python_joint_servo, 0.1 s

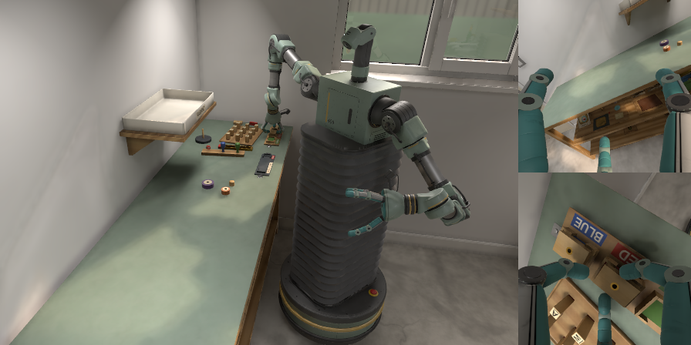R joints 24 117 -111 119 47 -34 6, -67 -632 29, -27 -27 -92, 66 65 -38, 44, tips 0 -30 132, 26 15 132, -26 15 132. L joints -12 42 39 118 -93 78 -156, 408 357 240, 68 -71 -18, -71 -70 4, 142, tips 0 82 147, 71 -41 147, -71 -41 147. Torso joints 377. Base. Camera 1197 965 875, -52 -71 -48, -81 58 2
right.servo_j([0.411, 2.043, -1.932, 2.078, 0.827, -0.587, 0.101])
right.gripper.move(0.044)
right.move_thumb(0.000, -0.030, 0.132)
right.move_index(0.026, 0.015, 0.132)
right.move_middle(-0.026, 0.015, 0.132)
left.servo_j([-0.213, 0.735, 0.673, 2.063, -1.623, 1.365, -2.715])
left.gripper.move(0.142)
left.move_thumb(0.000, 0.082, 0.147)
left.move_index(0.071, -0.041, 0.147)
left.move_middle(-0.071, -0.041, 0.147)
torso.move(0.377)
base.move(0.000, 0.000, 0.000)

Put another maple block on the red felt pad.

right.servo_j([0.384, 2.071, -1.907, 2.094, 0.842, -0.573, 0.077])
right.gripper.move(0.049)
right.move_thumb(0.000, -0.031, 0.132)
right.move_index(0.028, 0.016, 0.133)
right.move_middle(-0.028, 0.016, 0.133)
